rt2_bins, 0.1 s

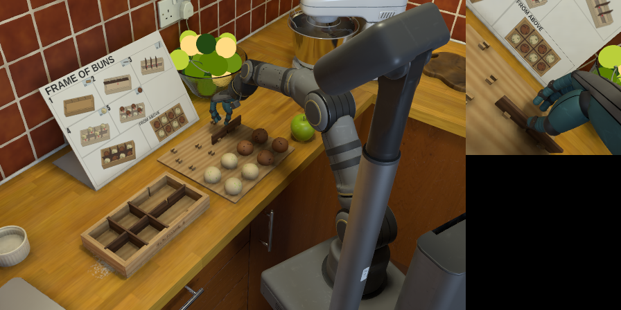R 629 29 74, 0 0 -100, 93 37 0, 17, tips 13 24 105, 21 54 105, 6 54 105. Base. Camera -422 614 927, 67 -39 -63, -51 -86 0

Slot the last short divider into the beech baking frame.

0 128 128 128 128 128 128 201 128 128 128 128 128 128 128 128 128 128 128 128
